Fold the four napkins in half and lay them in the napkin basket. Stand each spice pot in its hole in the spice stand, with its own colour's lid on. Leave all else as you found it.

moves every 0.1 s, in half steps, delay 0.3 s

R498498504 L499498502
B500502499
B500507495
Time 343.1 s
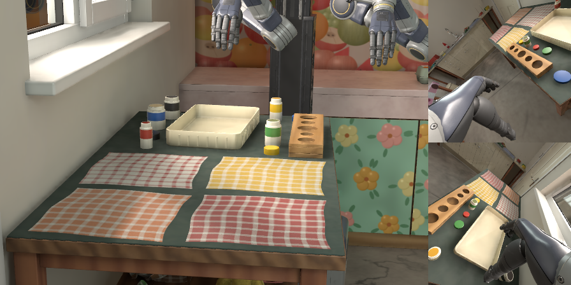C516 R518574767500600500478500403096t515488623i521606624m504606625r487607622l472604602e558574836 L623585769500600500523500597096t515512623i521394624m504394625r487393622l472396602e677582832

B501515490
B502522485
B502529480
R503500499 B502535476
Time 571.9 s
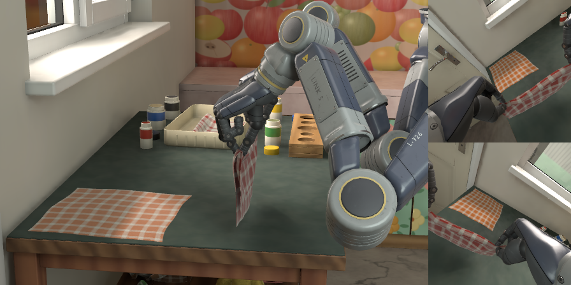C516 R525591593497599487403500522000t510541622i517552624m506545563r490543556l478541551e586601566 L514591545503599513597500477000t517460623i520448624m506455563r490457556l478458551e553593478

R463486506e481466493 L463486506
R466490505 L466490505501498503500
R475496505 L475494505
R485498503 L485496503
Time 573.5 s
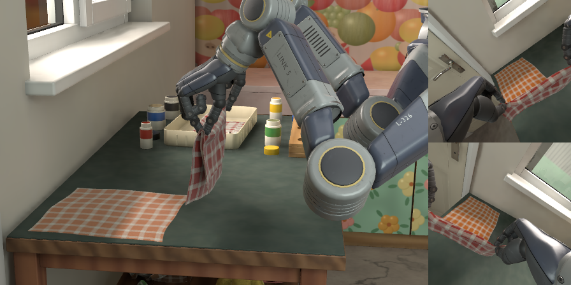C516 R510583595497599487403500522000t512542623i519552624m506545563r490543556l478541551e577586562 L499583547502599513598501478000t517460623i520448624m506455563r490457556l478458551e547585481

L502500501498500499500
hold
L504498502500500500500
hold
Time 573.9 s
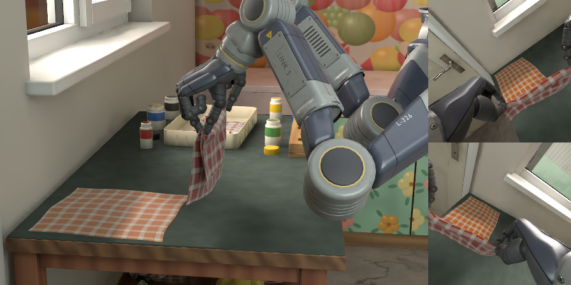C516 R510583595497599487403500522000t512542623i519552624m506545563r490543556l478541551e578587562 L499583547502599513598501478000t517460623i520448624m506455563r490457556l478458551e547585481

hold
hold
hold
hold
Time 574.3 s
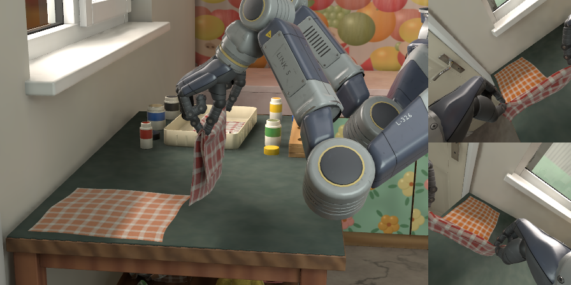C516 R510583595497599487403500522000t512542623i519552624m506545563r490543556l478541551e578587562 L499583547502599513598500478000t517460623i520448624m506455563r490457556l478458551e547585481

B500499500
B500494500
B500487500
R503498506 B500480500
B500473500
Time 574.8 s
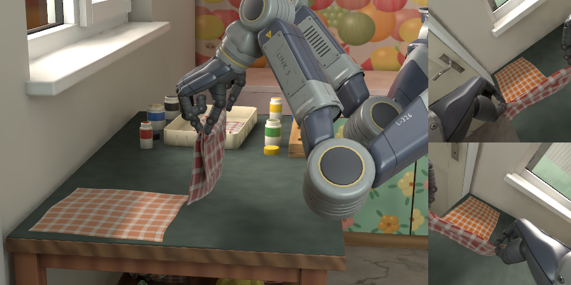C516 R510583595497599487403500522000t512542623i519552624m506545563r490543556l478541551e578587562 L499583547502599513598501478000t517460623i520448624m506455563r490457556l478458551e547585481

B500467500
B500461500
B500455500
B500450500
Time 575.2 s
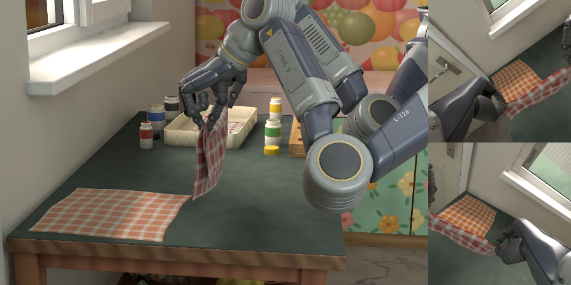C516 R511583603497599487403500522000t512542623i519552624m506545563r490543556l478541551e578586570 L500583555502599513598501478000t517460623i520448624m506455563r490457556l478458551e548584490

B500446500
B500441500
B500437500
B500435501
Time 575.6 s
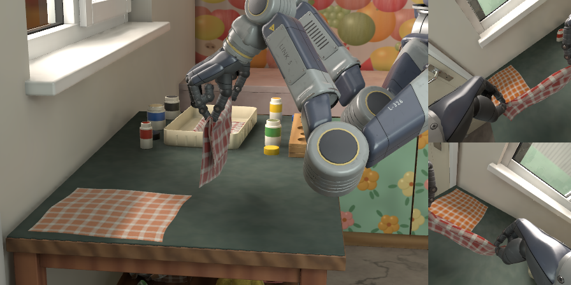C516 R513583622497599487403500522000t512542623i519552624m506545563r490543556l478541551e581586590 L503583575502599513598501478000t517460623i520448624m506455563r490457556l478458551e550584509

B500433501
B500431500
B500429500
B500429500
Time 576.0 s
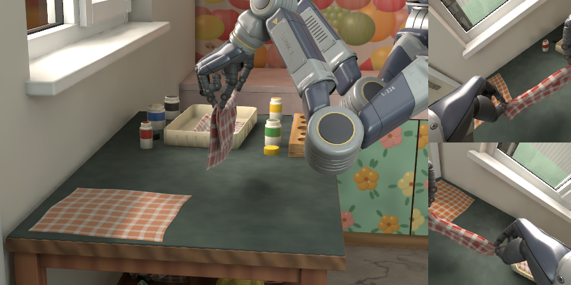C516 R517583650497599487402500522000t512542623i519552624m506545563r490543556l478541551e585586617 L506583602502599513598501478000t517460623i520448624m506455563r490457556l478458551e554585536

B500430500
B500431500
B500433500
B500436500
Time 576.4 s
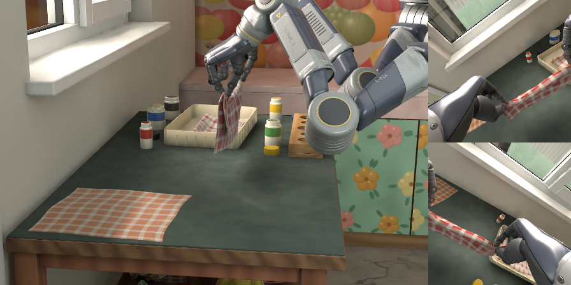C516 R521583681497599487402500522000t512542623i519552624m506545563r490543556l478541551e589586648 L510583633502599513598501478000t517460623i520448624m506455563r490457556l478458551e558585567

B500439500
B500442500
B500446500
B500452500
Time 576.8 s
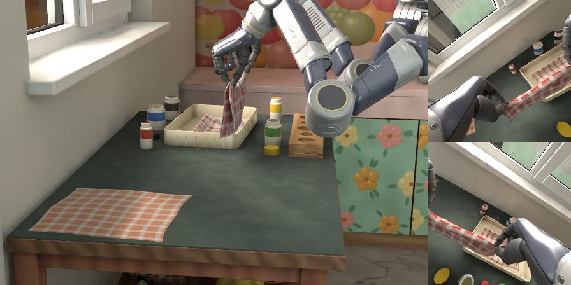C516 R525583711497599487402500522000t512542623i519552624m506545563r490543556l478541551e593586678 L514583663502599513598500478000t517460623i520448624m506455563r490457556l478458551e562585597

B500457501
B500463501
B500469500
B500475499
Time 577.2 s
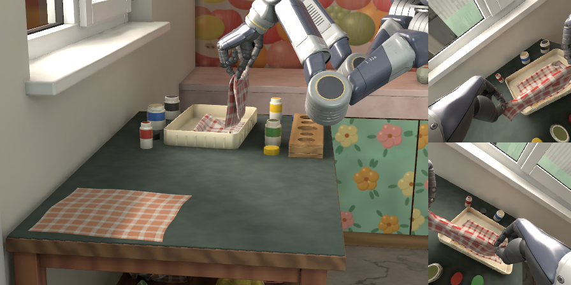C516 R528583735497599487402500522000t512542623i519552624m506545563r490543556l478541551e596586701 L518583687502599513598500478000t517460623i520448624m506455563r490457556l478458551e565585621

B500482500
B500489500
hold
hold
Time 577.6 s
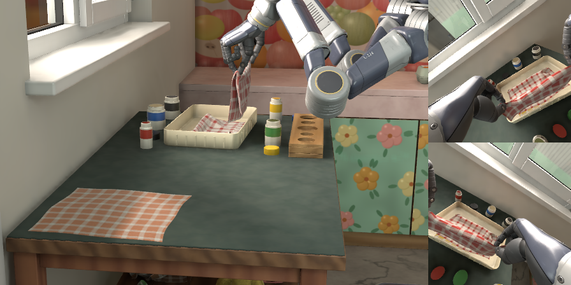C516 R530583749497599487402500522000t512542623i519552624m506545563r490543556l478541551e598586716 L519583701502599513598501478000t517460623i520448624m506455563r490457556l478458551e567585635

hold
hold
hold
hold
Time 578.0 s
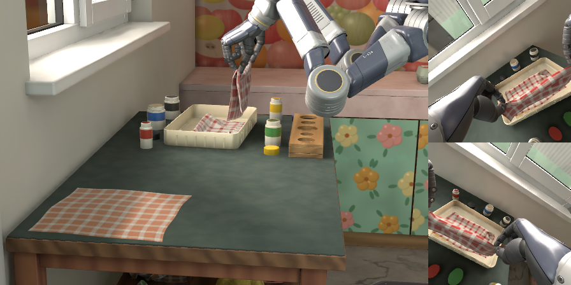C516 R530583751497599487402500522000t512542623i519552624m506545563r490543556l478541551e598586718 L520583704502599513598501478000t517460623i520448624m506455563r490457556l478458551e568585638

hold
hold
hold
hold
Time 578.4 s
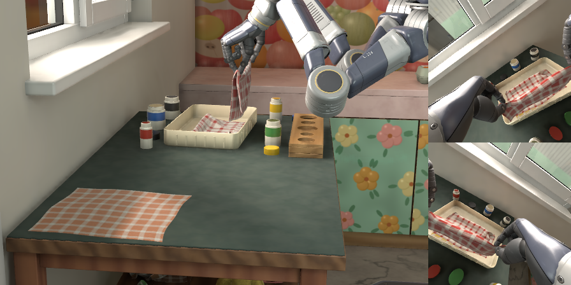C516 R530583751497599487402500522000t512542623i519552624m506545563r490543556l478541551e598586718 L520583703502599513598501478000t517460623i520448624m506455563r490457556l478458551e568585637

R502506501 L502506501
R502516501 L501516503
R501524503 L500524504
R498530504500498500500 L500530504
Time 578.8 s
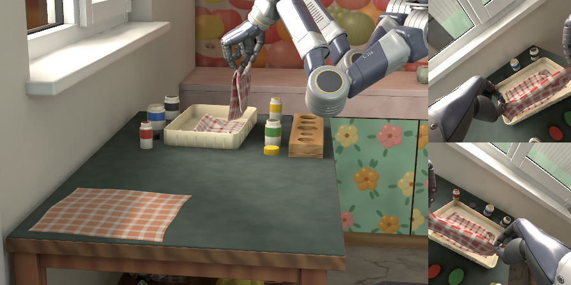C516 R530583751497599487402500522000t512542623i519552624m506545563r490543556l478541551e598586718 L520583703502599513598501478000t517460623i520448624m506455563r490457556l478458551e568585637

R495532502 L496532503
R492532503 L494532503
R488528505 L488526505
R484522505 L482522504
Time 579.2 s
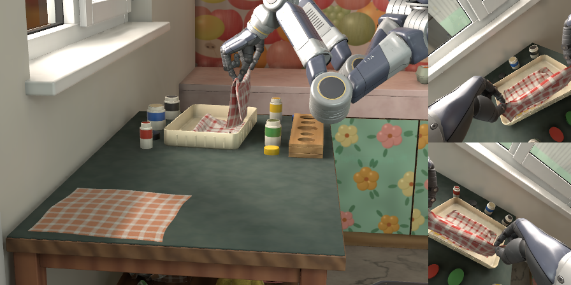C516 R530589751497599487402500521000t512542623i519552624m506545563r490543556l478541551e600590719 L519589704502599513598501478000t517460623i520448624m506455563r490457556l478458551e570588637

R477516506 L477516506
R471514508 L473514508
R473514508 L473514508
R476518508 L477516506
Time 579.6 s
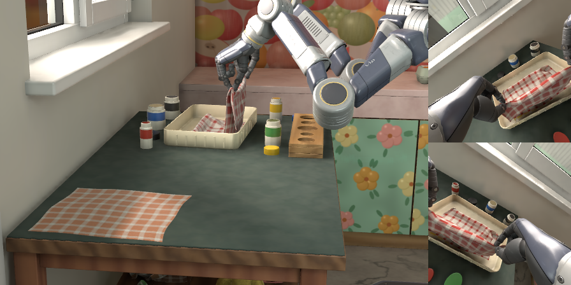C516 R526595752498599487402500521000t512542623i519552624m506545563r490543556l478541551e601593721 L515595704503599513598500478000t517460623i520448624m506455563r490457556l478458551e571591638

R481522506 L481520506
R484524505 L481524506e501502503
R481526506 L481526506e501502503
R481526506 L482524504
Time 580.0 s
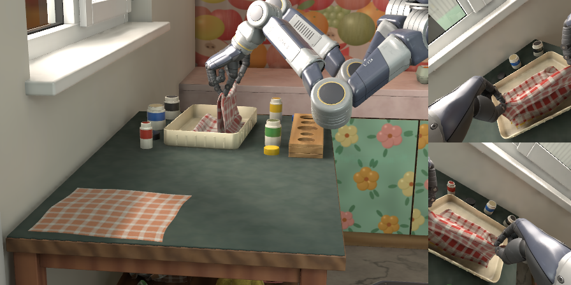C516 R519599753498599487402500521000t512542623i519552624m506545563r490543556l478541551e599593723 L509599706503599513598500478000t517460623i520448624m506455563r490457556l478458551e571592639

R478522507 L479522505
R477518506e491496504 L477520506
R477518506 L476518508
R476516508 L474516507
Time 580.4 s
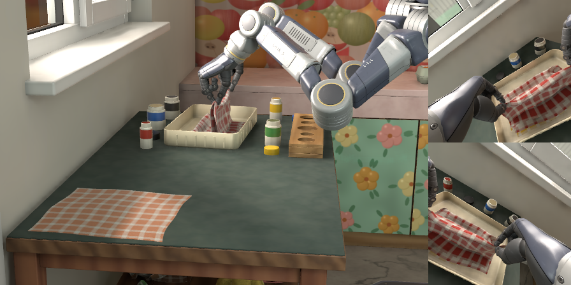C516 R515605754498599487402500521000t512542623i519552624m506545563r490543556l478541551e599595725 L505605707503599513598500478000t517460623i520448624m506455563r490457556l478458551e571593640

R474516507 L474514507
R475516505 L477516506
R478516507 L479516505
R484514505 L484512505
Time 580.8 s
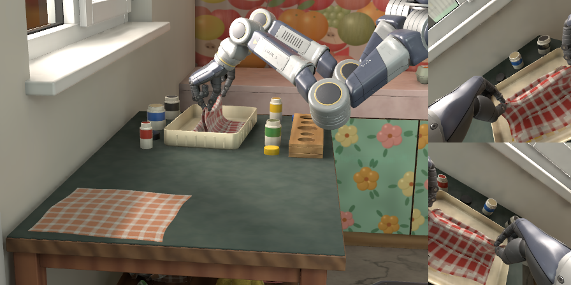C516 R509609756498599487402500521000t512542623i519552624m506545563r490543556l478541551e597594726 L498609708503599513598500478000t517460623i520448624m506455563r490457556l478458551e570593642

R488508505 L489508503
R494504503 L494504503
L498502504
R502500501
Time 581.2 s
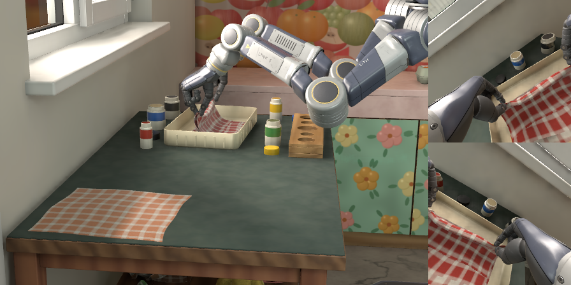C516 R504613757498599487402500521000t512542623i519552624m506545563r490543556l478541551e595594729 L494613709503599513598500478000t517460623i520448624m506455563r490457556l478458551e569592645

hold
hold
R507494499 L507492499
R513486496 L513486496
R521480495 L519480494
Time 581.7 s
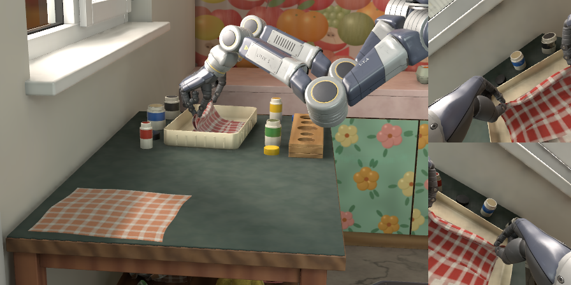C516 R503613757497599487402500521000t512542623i519552624m506545563r490543556l478541551e594594729 L493613710502599513598501478000t517460623i520448624m506455563r490457556l478458551e569592645

R523476494 L525476495
R525476495 L526476493498498499500
R525476495 L525476495e499492488
R525476495 L524474497
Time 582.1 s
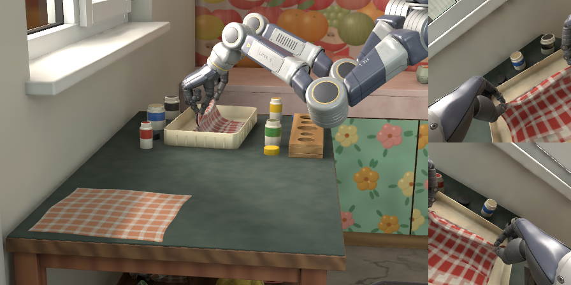C516 R506611756497599487402500521000t512542623i519552624m506545563r490543556l478541551e595594728 L495611709502599513598501478000t517460623i520448624m506455563r490457556l478458551e569592644

R527474496 L527474496
R527476496e507494486 L527476496
R527478496 L527476496
R530480495500500500500 L528478494
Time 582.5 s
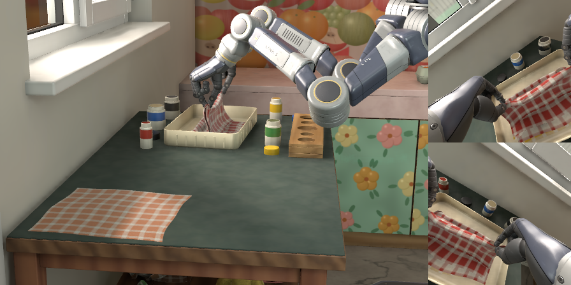C516 R511606755497599487402500521000t512542623i519552624m506545563r490543556l478541551e597594726 L500606708502599512598500479000t517460623i520448624m506455563r490457556l478458551e570591642

R530480495 L530482495
R531484496 L531484496
R532488494 L532488494
R530494495 L530494495
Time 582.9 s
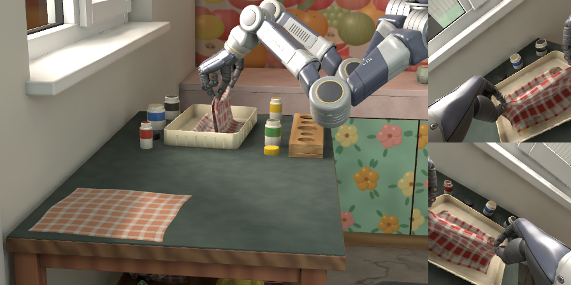C516 R517601754497599487402500521000t512542623i519552624m506545563r490543556l478541551e599593723 L506601706502599512598500479000t517460623i520448624m506455563r490457556l478458551e570591640

R524498497 L526498498
R519500499 L519500499
R514500498 L513500498
L507500499
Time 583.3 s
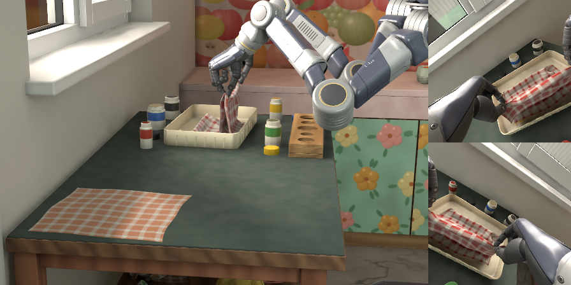C516 R523599752497599488402499521000t512542623i519552624m506545563r490543556l478541551e601595722 L512598705502599512598500479000t517460623i520448624m506455563r490457556l478458551e572593638

hold
hold
hold
hold
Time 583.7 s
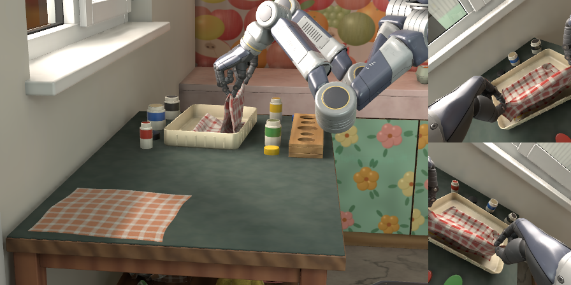C516 R526599752497599487402500521000t512542623i519552624m506545563r490543556l478541551e603596721 L515599704502599512598500479000t517460623i520448624m506455563r490457556l478458551e573594638

hold
hold
hold
R501506503 L501504503
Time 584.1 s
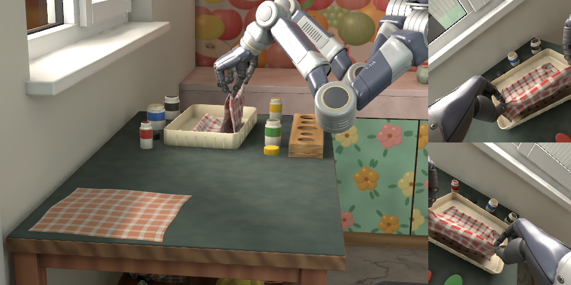C516 R526599752497599487402500521000t512542623i519552624m506545563r490543556l478541551e603596721 L515599704503599512598500479000t517460623i520448624m506455563r490457556l478458551e573594638

R498514504 L501512503502502501500
R494520503 L494520503e506506497
R488522505 L487522504
R483520507 L482520504
R481518506 L481518506
R481518506 L481518506
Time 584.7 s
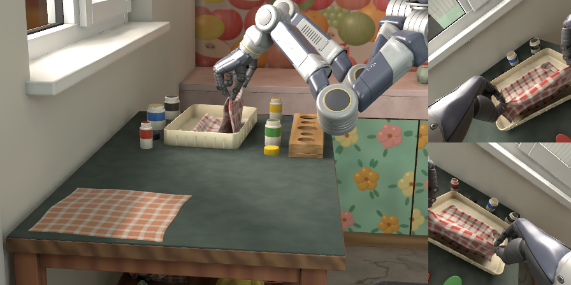C516 R525602752497599487402500521000t512542623i519552624m506545563r490543556l478541551e604597722 L514602705503599513598500478000t517460623i520448624m506455563r490457556l478458551e574595637

R479518505 L481518506
R479518505e494498503 L481518506
R481518506e494498503 L481518506
R481518506e495500506 L481518506
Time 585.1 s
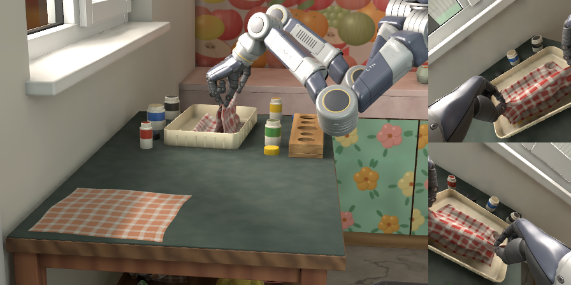C516 R520606753497599487402500521000t512542623i519552624m506545563r490543556l478541551e603598724 L510606706503599513598500478000t517460623i520448624m506455563r490457556l478458551e574596638

R480518508 L479516505
R478518507 L479516505
R479516505 L478516507
R479514505 L478516507
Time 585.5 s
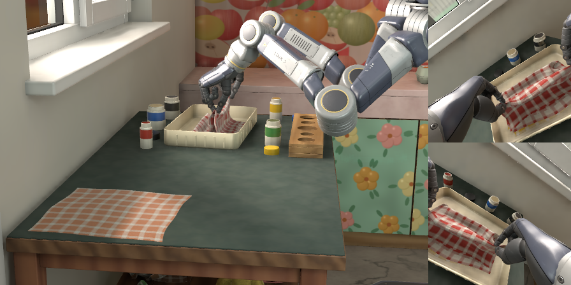C516 R515610754497599487402500521000t512542623i519552624m506545563r490543556l478541551e601598725 L505610707503599513598500478000t517460623i520448624m506455563r490457556l478458551e574596640

R479514505 L479514505
R481512506 L481510506
R484510505 L484508505
R489506503 L489506503
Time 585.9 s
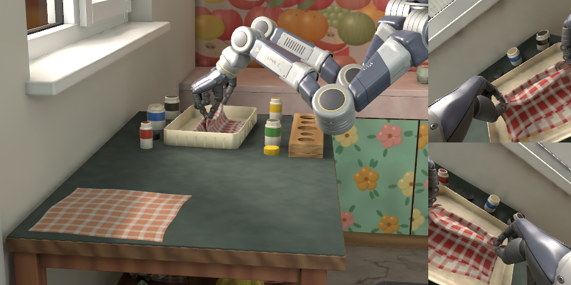C516 R510615755497599487402500521000t512542623i519552624m506545563r490543556l478541551e599598727 L500615708503599513598500478000t517460623i520448624m506455563r490457556l478458551e573596642

R494504503 L495504502
hold
hold
L502498501
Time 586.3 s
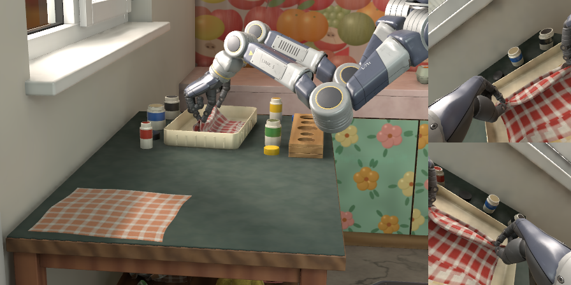C516 R506617756497599487402500521000t512542623i519552624m506545563r490543556l478541551e598597729 L496617709503599513598500478000t517460623i520448624m506455563r490457556l478458551e572595644

hold
R500498500
R497500501499500497500 L496500503499500497500
R492502503498500495500 L489502503497500492500
R485506503498500490500 L485506503497498489500
R481510506496502487500 L482510504498498487500
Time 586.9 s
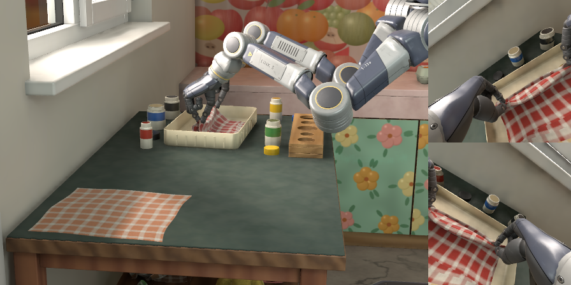C516 R505617756497599487402500521000t512542623i519552624m506545563r490543556l478541551e597597729 L495617709502599513598500478000t517460623i520448624m506455563r490457556l478458551e572595644

R481510506496502487500 L480510503496500487500
R482510504497500485500 L482510504496500487500
R484512505497500485500 L484510505497500485500
R484510505498500487500 L484510505498500486500
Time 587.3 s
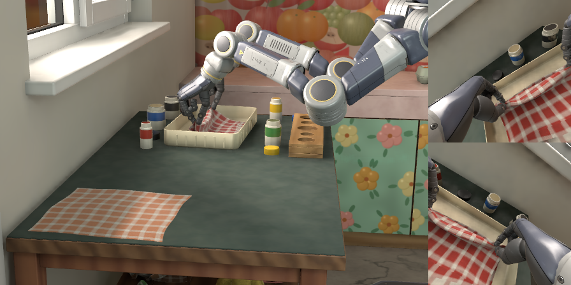C516 R502619757504599486403507522000t512542623i519552624m506545563r490543556l478541551e592593731 L492619709510599511598492479000t517460623i520448624m506455563r490457556l478458551e568591648

R487508502497500489500 L487510504497500489500
R492506503498500490500 L492508503497500492500
R496504503499500493500 L496504503499500493500
R499502502500500496500 L497500501498500495500
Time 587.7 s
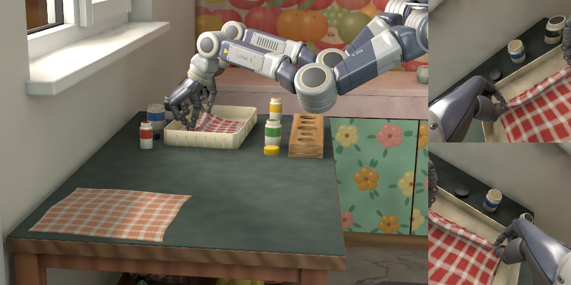C516 R498622758515597483404519521000t512542623i519552624m506545563r490543556l478541551e586588736 L488622710522597509596481479000t517459623i520448624m506455563r490457556l478458551e564585654

R499500502
hold
L503500499
hold
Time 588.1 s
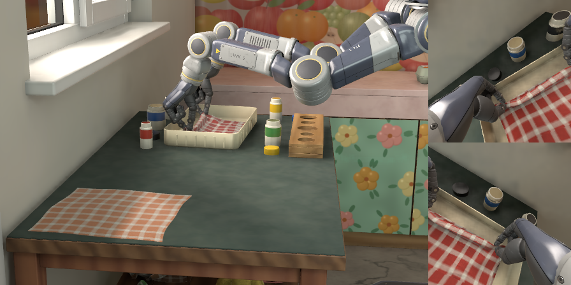C516 R497623758521596482405525521000t512542623i519552624m506545563r490543556l478541551e583585739 L486623711528596507594474479000t517459623i520448624m506455563r490457556l478458551e562581658

hold
hold
L503498499
R503500499498500499500
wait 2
Lt500484494
Rt505509496i500489495m500499503r500499502l500499501 Lt500491496i499511495m500500503r500501502l500500501
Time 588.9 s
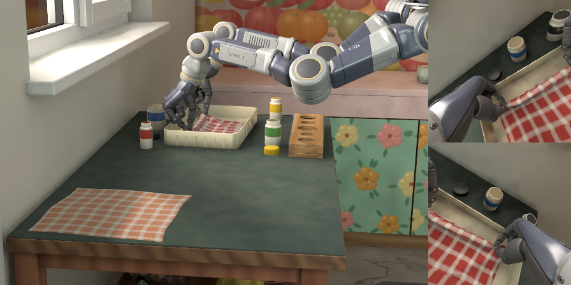C516 R497623758522596482406525521000t512542623i519552624m506545563r490543556l478541551e582584739 L486623711528596507594474479000t517459623i520448624m506455563r490457556l478458551e561581658

Rt504496500i498502499m500498507r500498507l501498506 L504498500t499503500i497499499m500501506r500502505l500501503
R504498502t503488502i496512501m500500508r500498506l501498505 Lt498511502i496489501m500501510r500504507l501503506
Rt504486502i496514501m500499508 Lt499513502i496487501m500501508r500502507l501502507
Ri497513502m500500506r500500502l500500502 Li496487501m500500506r500501505
Rt501495500i499505500r500500502 Lt499505500i498495500r500499503
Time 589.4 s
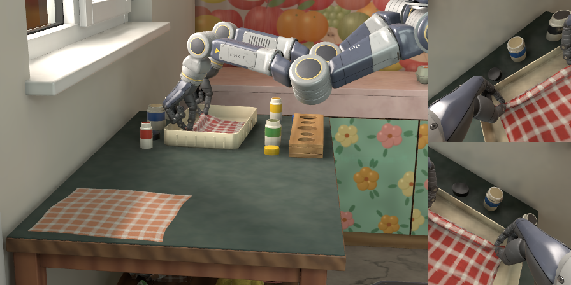C516 R497623758522596482406526521000t512540622i518553624m506544567r490541560l478540554e582584739 L486623711528596507594474479000t516461623i518446624m506456567r490458559l478459553e562581658

R504498500t500499500l500500502 L504498500t500501500r500500502l500500501
Ri500499500r500500502 Li500501500
Rr500500502l501500502
hold
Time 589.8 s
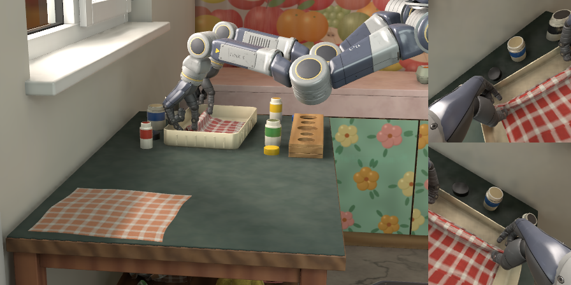C516 R497623758522596482406526521012t515528624i515566625m506544574r490540563l478539557e582584739 L487623711528596507594474479012t515472624i515434625m507456574r490460565l479461559e562582658

hold
R501488503502498501500r500500501 L500490500502500501500
R501478503503498504500 L500478500
R501468503502500505500 L501466498502500505500
R503462504501500507500e498486490 L503460499503500508500e497488485
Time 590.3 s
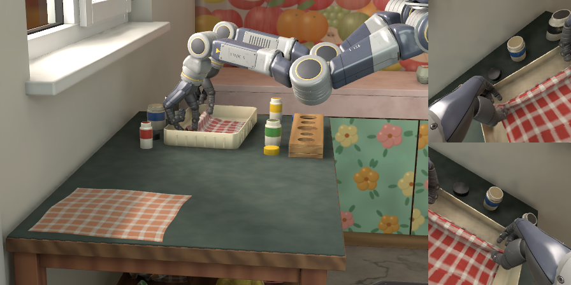C516 R497623758522596482406526521012t515528624i515565626m506544575r490540565l479539559e582585739 L487623710528596507594474479012t515472625i515435625m507456574r490460566l478461559e562582658

R505456503502500510500 L504458497502500510500
R507456499502500510500 L506456497502500510500
R510458498503500511500 L510458498503500511500
R512460499502500513500 L511460497502498513500
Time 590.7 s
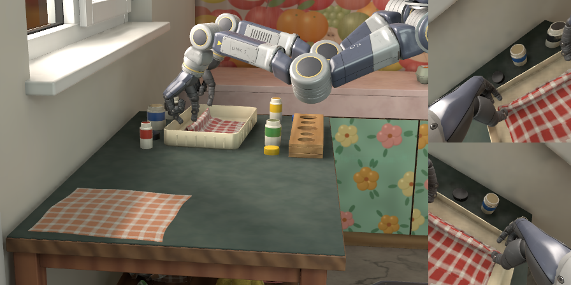C516 R497616759517597483404521521012t515528624i515565626m506544575r490540566l479539559e582583737 L486616710523597509595479479012t515472625i515435625m507456574r490460566l478461559e561580656

R513464498502500510500 L513464498502500510500
R512470499501500507500 L513470498501500507500
R511478501502500505500 L510478498502500505500
R508486502 L509486500501500503500
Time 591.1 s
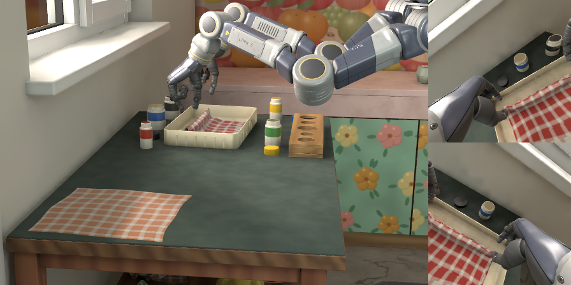C516 R498607758509598485403512521012t515528624i515565626m506544575r490540566l479539559e584583734 L488607709515598511597488479012t515472625i515435625m507456574r490460566l478461559e562580651

R504492500501500503500 L506492501
hold
hold
hold
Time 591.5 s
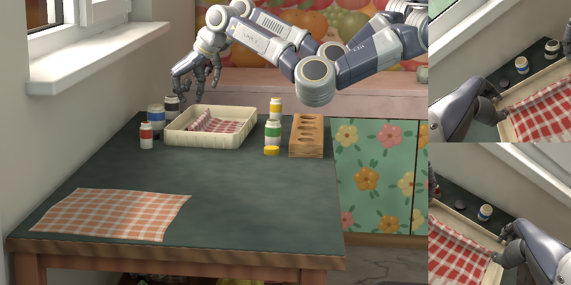C516 R500603758506599486403508521012t515528624i515565626m506544575r490540566l479539559e586583732 L489603709511599511597491479012t515472625i515435625m507456574r490460566l478461559e563581649

L502498501 B500502500
B500506500
B500513500
B500519500
B500526500
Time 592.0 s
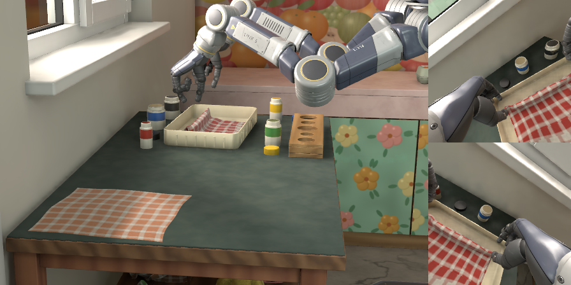C516 R500603758505599486403508521012t515528624i515565626m506544575r490540566l479539559e586583731 L489603709512599511597491479012t515472625i515435625m507456574r490460566l478461559e562581649

B500532500
B500538500
B500543500
B500548500
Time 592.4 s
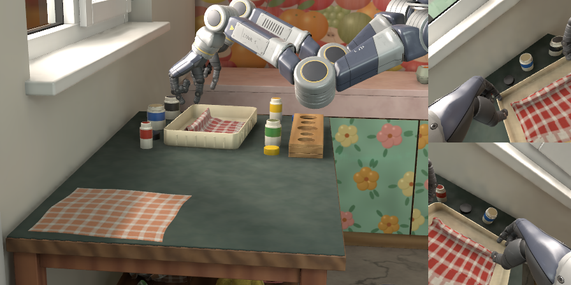C516 R499603750505599486403508521012t515528624i515565626m506544575r490540566l479539559e585583723 L488603702512599511597491479012t515472625i515435625m507456574r490460566l478461559e561581641

B500552500
B500556500
B500560500
B500564500
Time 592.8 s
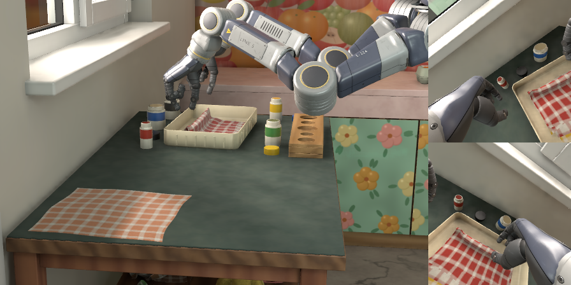C516 R496603732505599486403508521012t515528624i515565626m506544575r490540566l479539559e582583705 L486603683512599511597491479012t515472625i515435625m507456574r490460566l478461559e559581622

B500566500
B500567500
B500568500
B500570500
